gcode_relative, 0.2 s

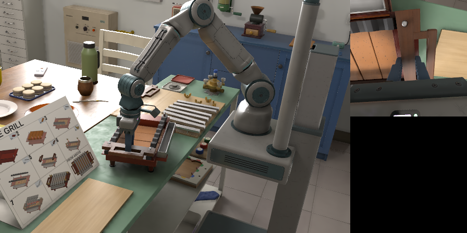R 403 388 121, 0 0 -100, -27 96 0, 26. Base. Camera -164 1429 802, 33 -84 -43, -92 -39 7

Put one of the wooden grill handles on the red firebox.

G91 G1 X0.2 Y0.1 Z-3.1 A0.0 B0.0 C0.0 S0.0
